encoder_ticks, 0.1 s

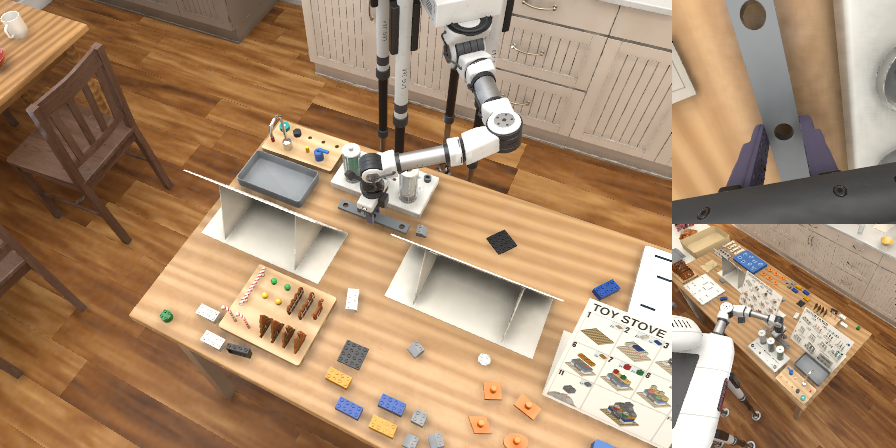R joints -2 93 99 102 89 81 31, 579 -377 872, 0 0 -100, -77 64 0, 32. Torso joints 659. Base. Camera 1521 -589 2249, -56 6 -82, 21 97 -8
2022,3103,3170,3206,3061,2970,2398,32,659,0,0,2048

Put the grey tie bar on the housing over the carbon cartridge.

2018,3142,3126,3211,3013,3007,2400,0,659,0,0,2048
